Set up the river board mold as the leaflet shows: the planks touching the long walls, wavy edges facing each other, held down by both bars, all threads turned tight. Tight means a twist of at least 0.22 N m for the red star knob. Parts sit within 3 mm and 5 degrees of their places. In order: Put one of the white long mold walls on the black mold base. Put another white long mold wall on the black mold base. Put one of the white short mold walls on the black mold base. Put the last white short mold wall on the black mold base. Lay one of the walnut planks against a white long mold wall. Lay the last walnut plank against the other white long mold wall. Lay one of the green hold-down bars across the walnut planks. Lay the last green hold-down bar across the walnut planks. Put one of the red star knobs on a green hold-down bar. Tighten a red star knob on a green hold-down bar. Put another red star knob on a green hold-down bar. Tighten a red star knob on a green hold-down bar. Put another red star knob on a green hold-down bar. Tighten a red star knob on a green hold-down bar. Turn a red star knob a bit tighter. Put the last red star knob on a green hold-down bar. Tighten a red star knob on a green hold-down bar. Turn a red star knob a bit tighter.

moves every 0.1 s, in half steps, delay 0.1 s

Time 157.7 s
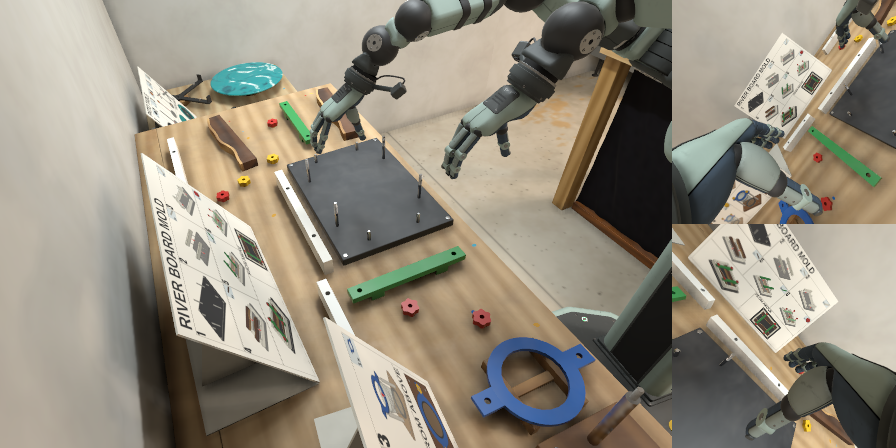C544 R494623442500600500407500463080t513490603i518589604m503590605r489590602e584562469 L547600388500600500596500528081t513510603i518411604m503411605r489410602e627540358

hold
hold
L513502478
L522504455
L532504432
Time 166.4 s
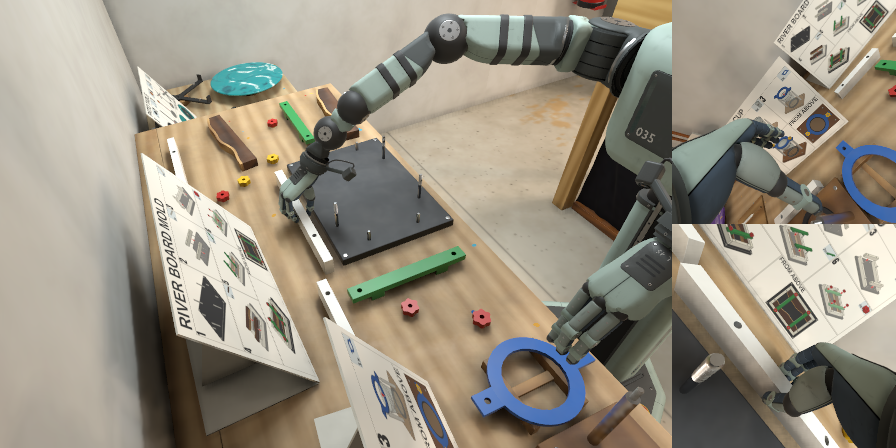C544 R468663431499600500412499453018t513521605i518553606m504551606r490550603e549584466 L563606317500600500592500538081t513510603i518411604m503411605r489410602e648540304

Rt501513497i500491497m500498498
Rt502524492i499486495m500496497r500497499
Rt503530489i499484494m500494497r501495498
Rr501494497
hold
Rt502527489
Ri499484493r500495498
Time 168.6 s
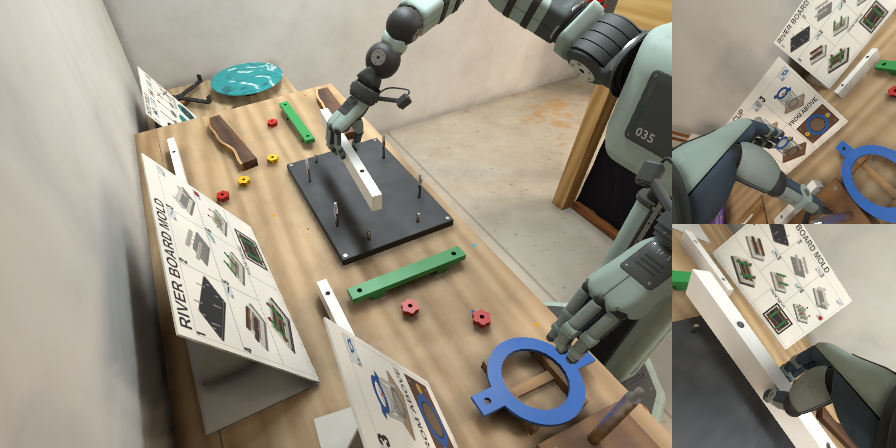C544 R502634450499600500412499452014t514523604i515551606m503550605r489547602e574564505 L563606318500600500592500538081t513510603i518411604m503411605r489410602e648540304

R592500550e563574579
R593504547e560610569
R584506543
R571510537t499526489r500498499e543608530
R551514528e531570514
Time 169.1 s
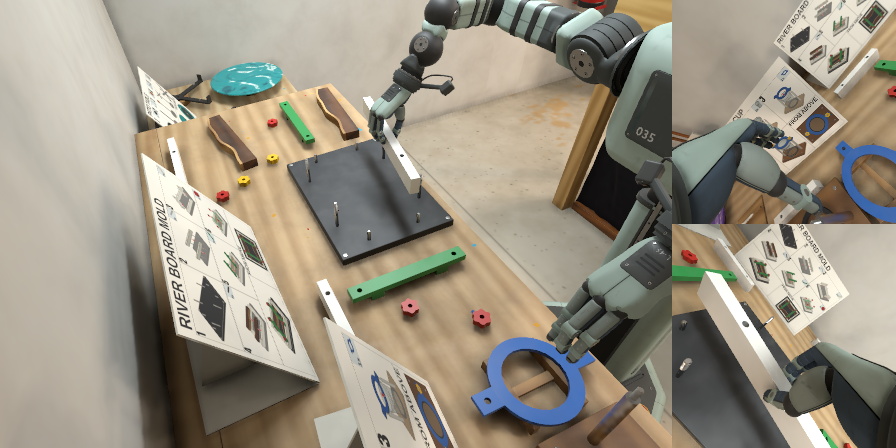C544 R524636461499600499412499452014t513524604i513551605m504549604r489546601e590593522 L563606318500600500592500538081t513510603i518411604m503411605r489410602e647540304

R535518519e527538510
R518516510
R508510502
R504506500
R503502501t499526490i503481492
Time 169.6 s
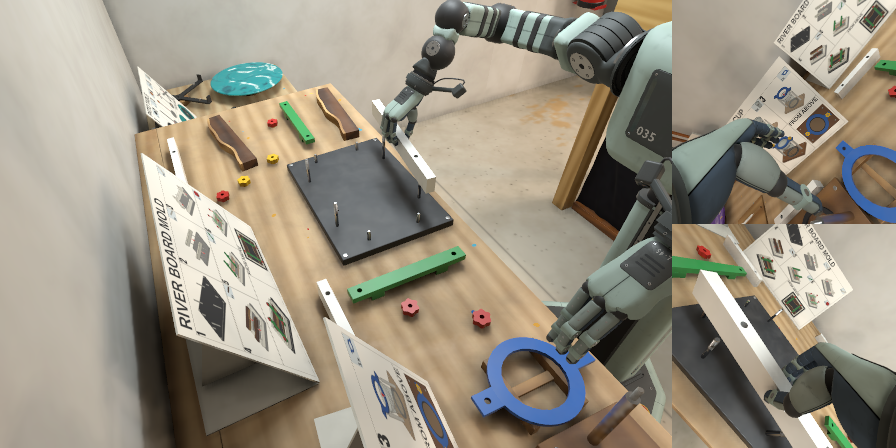C544 R528640464500600500412500452014t512523604i513551605m504550605r489547602e594599523 L563606318500600500592500538081t513510603i518411604m503411605r489410602e647539304

hold
hold
hold
R505496497500498500500
R506496494498494501500e500492500
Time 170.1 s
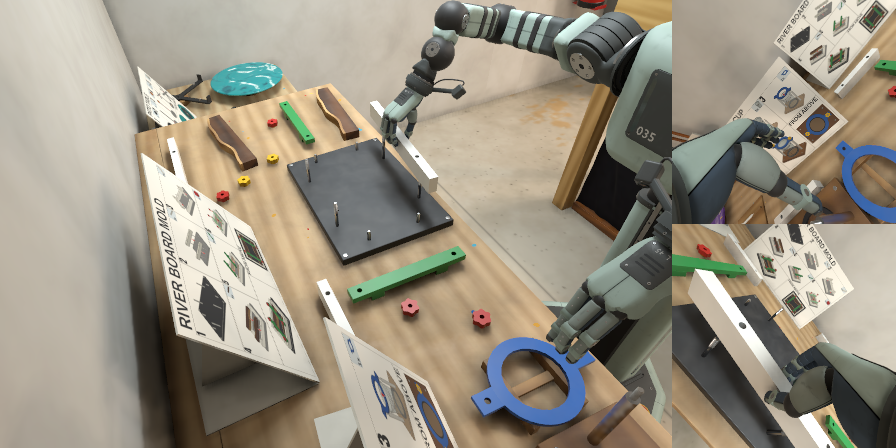C544 R528640464500600500412500452014t512523604i513550605m504550605r489547602e594599523 L563606318500600500592500538081t513510603i518411604m503411605r489410602e647539304

R505498492497490499500
R507498491497488499500m500496499
R507498491497490502500
R505498492497492502500
R504498495498494501500
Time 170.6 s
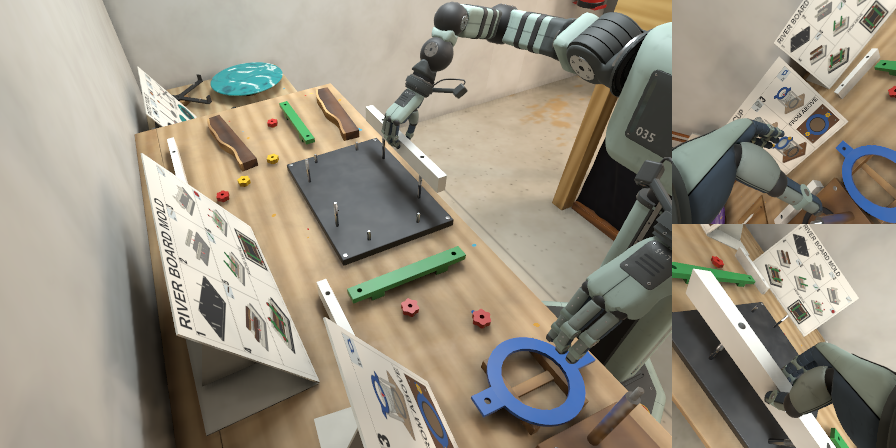C544 R529641462500600497417498444014t511523604i513550605m503550605r489548602e595600523 L563606318500600500592500538081t513510603i518411604m503411605r489410602e647540304

hold
hold
hold
R503498498500502500500
R503498498501504502500
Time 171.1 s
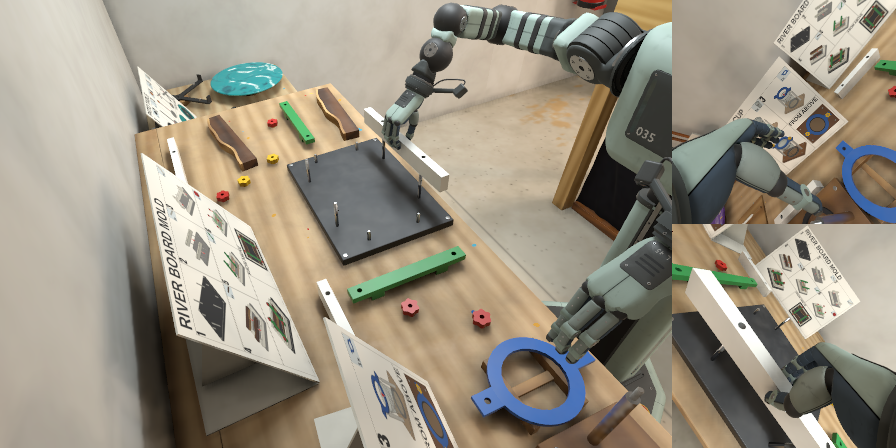C544 R529641462500600496417498444014t511523604i513550605m503550605r489548602e595600523 L563606318500600500592500538081t513510603i518411604m503411605r489410602e647540304

R503498498501506502500
R503500498
R503502498501502502500
R502504499
R502506499
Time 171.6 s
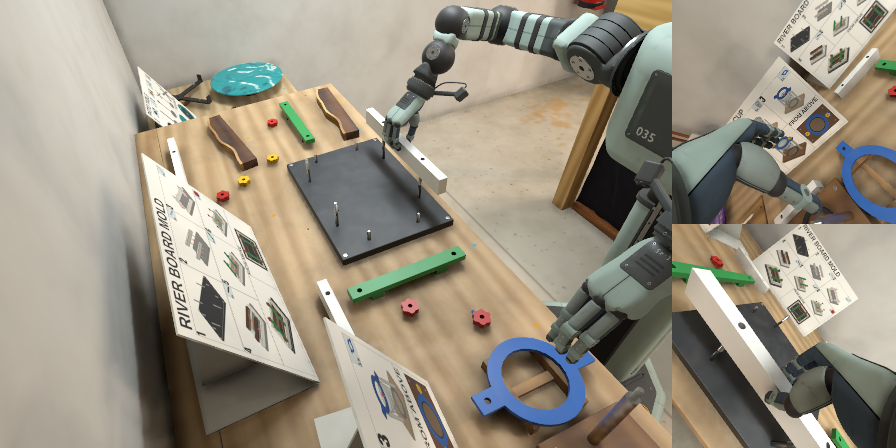C544 R529642462498600497416497446014t511523604i513550605m503550605r489548602e596600523 L563606318500600500592500538081t513510603i518411604m503411605r489410602e647540304

R503506501
Ri503480491r501498499
hold
R503496498i502481492
Ri499484493
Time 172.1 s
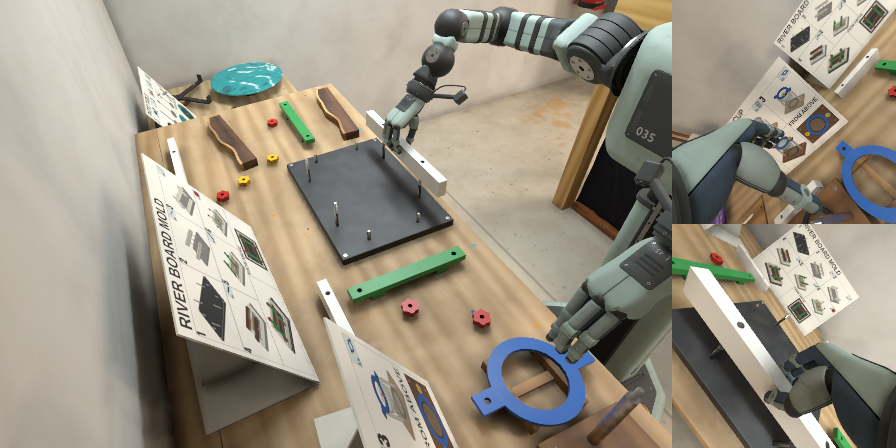C544 R529643462498600497415497447014t512523604i519550606m504550605r490548602e596601523 L563606318500600500592500538081t513510603i518411604m503411605r489410602e647540304

R505498497
R505506497
R503518498502500499500i500482492
R503532501
R504538500
R504542500
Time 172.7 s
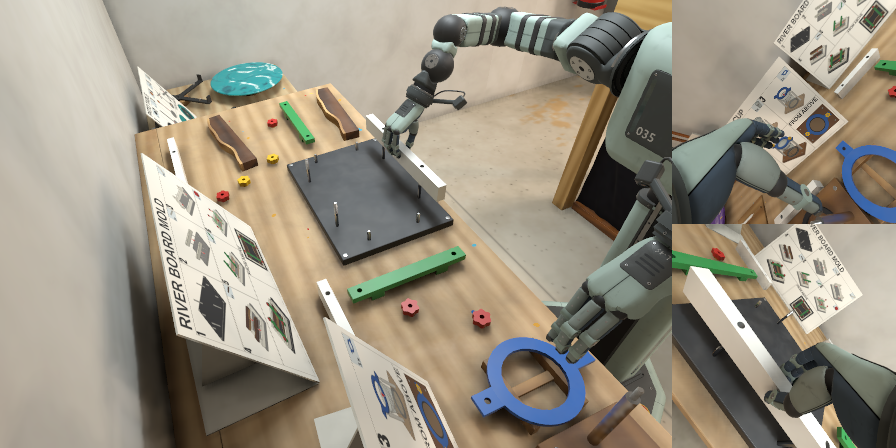C544 R529649462499600498415498447014t512523604i517551606m503550605r490548602e597602524 L563606318500600500592500538081t513510603i518411604m503411605r489410602e647540304

R504542500500502500500
R504534500
R504526500
R504516500
R504508500
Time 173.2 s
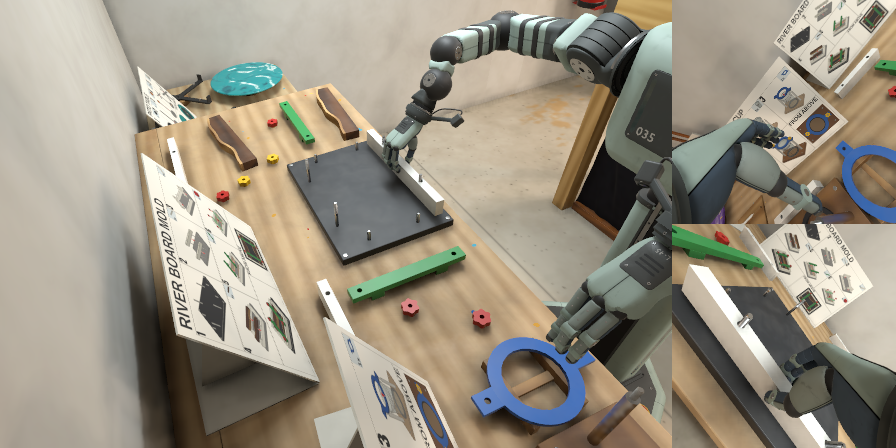C544 R529658462499600497415498448014t512523604i517551606m503550605r490548602e599604524 L563606318500600500592500538081t513510603i518411604m503411605r489410602e647540304

hold
hold
R503500501t500514496i500491497m500498499r500499500
Rt500499500i500499500m500499500r500499500
Ri500501500m500501500r500501500
hold
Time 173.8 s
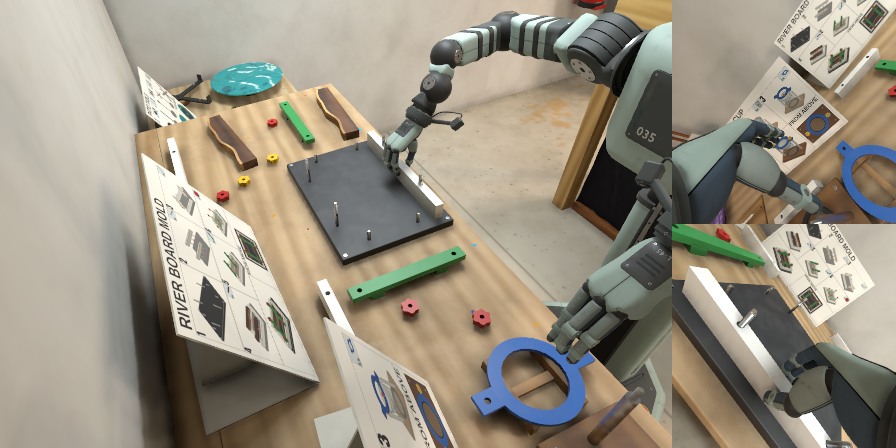C544 R529659462499600497415498447018t512521605i517552606m503551605r490549602e599604524 L563606318500600500592500538081t513510603i518411604m503411605r489410602e647540304

Rt499500500i500501500m500501500r500502500
Rt499499500m500501500
Rt499495500i500505500m500506500r500505500
Rt500496500i500507499m500508500r500508500
Rt501499500i500505499m500505500
Rt501502500i500502500
Ri500499500
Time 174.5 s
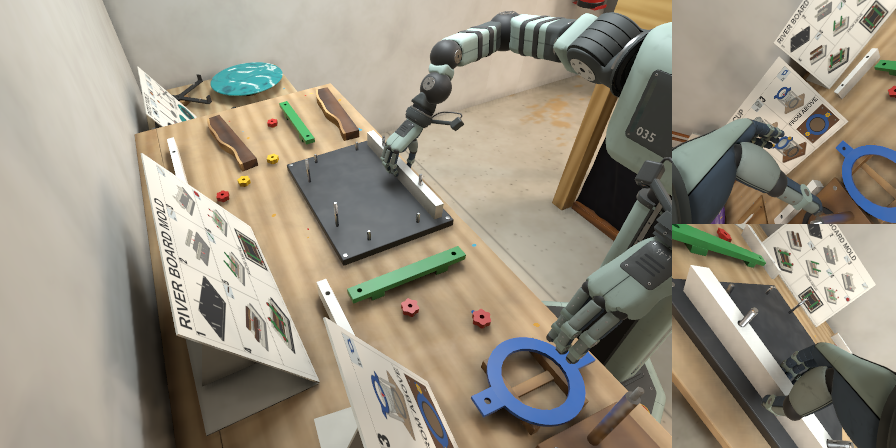C544 R529659462499600497415498447028t512518605i517559605m503558606r490558602e599604524 L563606318500600500592500538081t513510603i518411604m503411605r489410602e647540304

hold
hold
R501480497t500497500i500503500m500503500r500504500
R495464491t500494500i500507500m500506500r500507500
R475460478
R453464460501502502500
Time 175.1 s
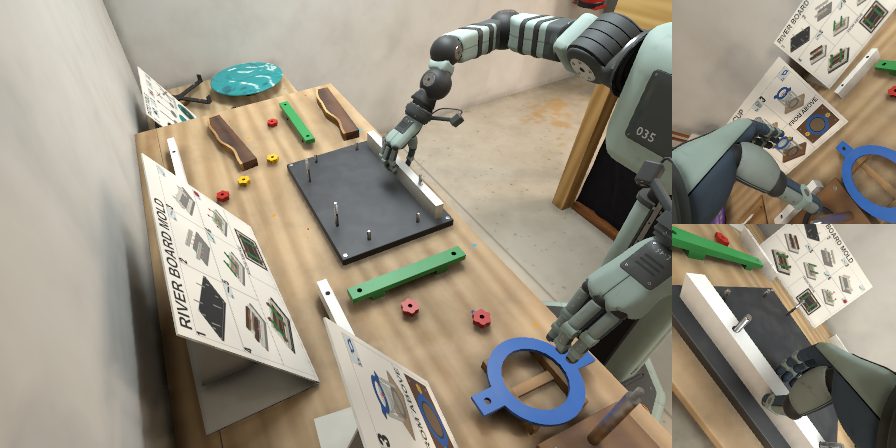C544 R528655461499600497415498447034t512516605i517563605m503562606r490563602e594599523 L563606318500600500592500538081t513510603i518411604m503411605r489410602e647540304

R432472447503504501500
R422482439502504499500
R416488433500504500500
R418494432500504500500
R418494432501504502500
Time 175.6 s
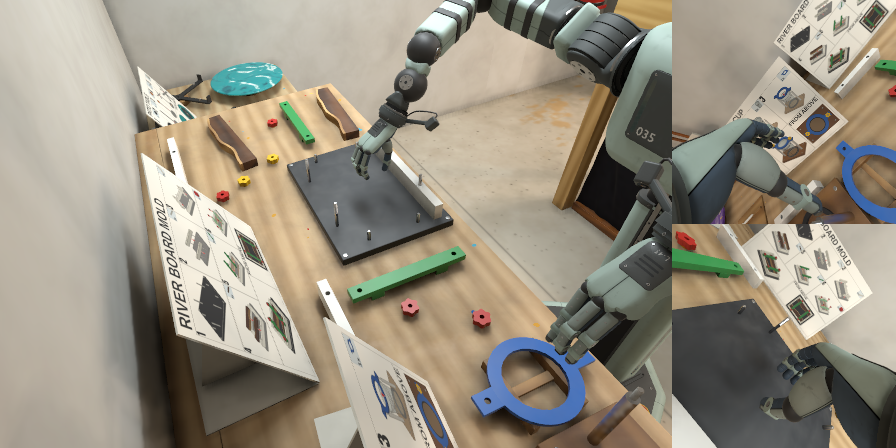C544 R508650446500600500413500451038t512514605i517565605m503564606r489565602e570571504 L562606318500600500592500538081t513510603i518411604m503411605r489410602e647540304

R419494434501504502500
R428496440
R444498452500502500500
R469498474
R490496492
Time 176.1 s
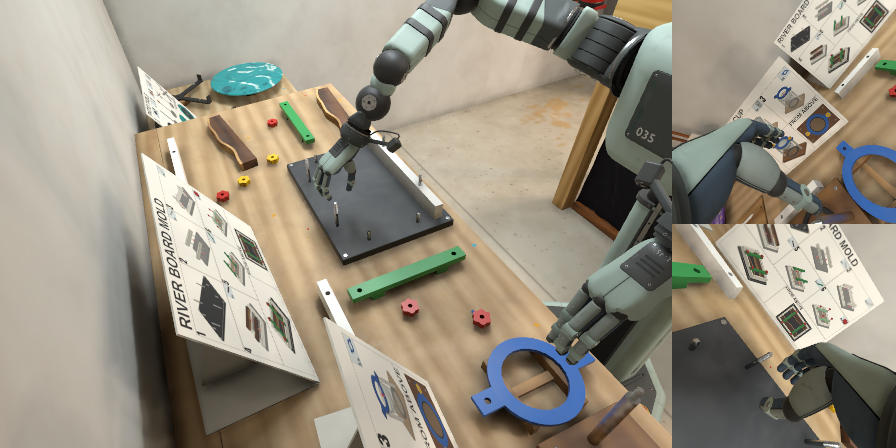C544 R489649431501600501412501453038t512514605i517565605m503564606r489565602e558568483 L563606317500600500592500538081t513510603i518411604m503411605r489410602e648540304

R503496501
hold
hold
B503496500
B508489500
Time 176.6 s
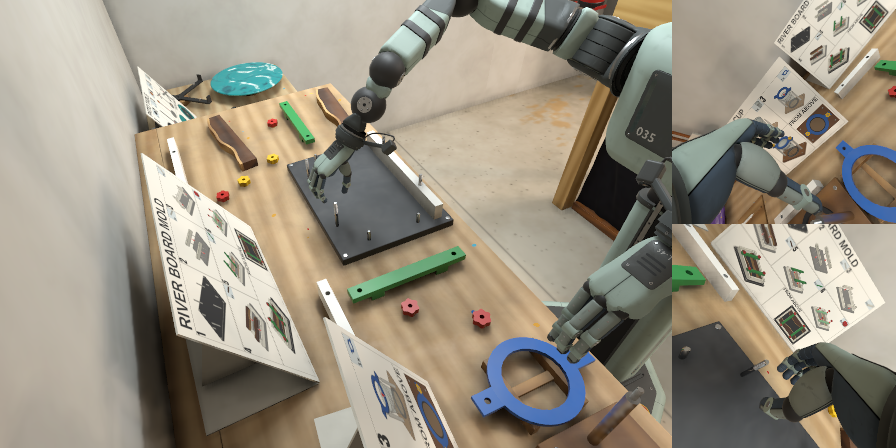C544 R489649431500600501411500453038t512514605i517565605m503564606r489565602e557568483 L563606318500600500592500538081t513510603i518411604m503411605r489410602e647540304

B514481500
B519473500
B524466500
B529460500
B533454499
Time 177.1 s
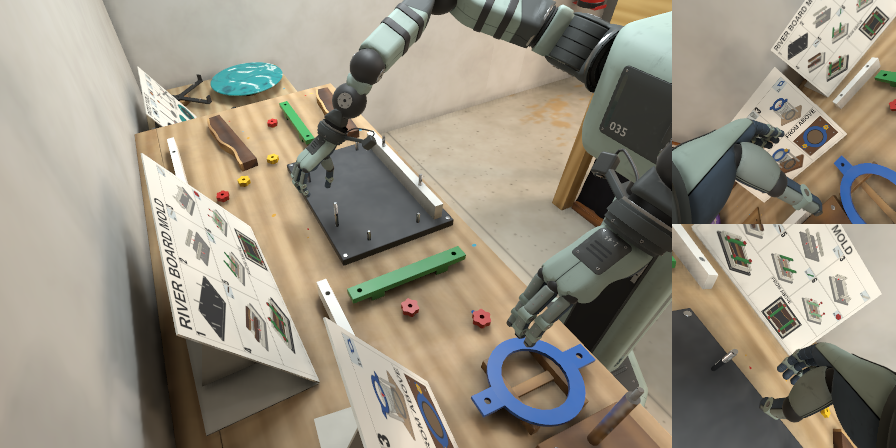C544 R475649440500600501411500453038t512514605i517565605m503564606r489565602e541568493 L549606326500600500592500538081t513510603i518411604m503411605r489410602e631540314

B535450499
B538447500
B540445500
B541444500
B540444500
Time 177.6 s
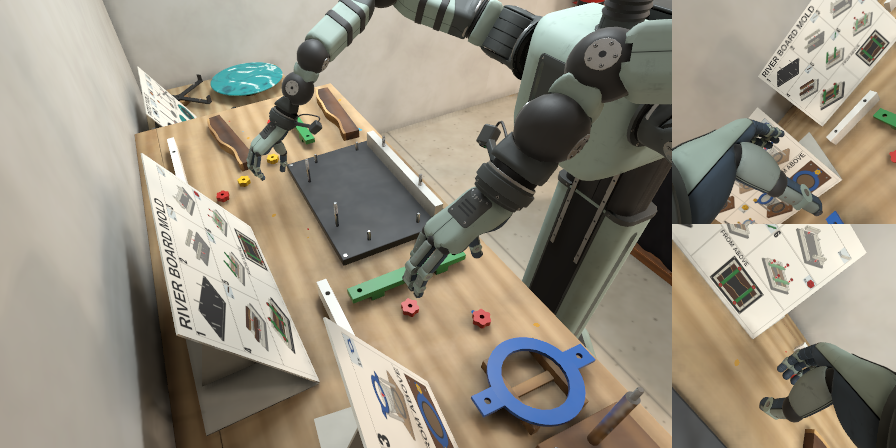C544 R446649459500600501411500454038t512514605i517565605m503564606r489565602e511568512 L520606345500600500592500538081t513510603i518411604m503411605r489410602e601540333

B539445500
B538446500
B536450500
B532456499
B528461499
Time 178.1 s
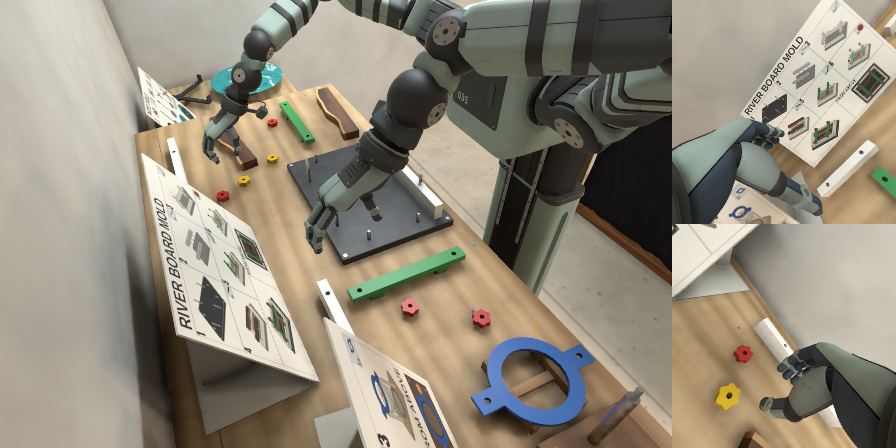C544 R416649478500600501411500454038t512514605i517565605m503564606r489565602e483568531 L490606364500600500592500538081t513510603i518411604m503411605r489410602e572540352

B523467500
B519474500
B513482500
B507490500
hold
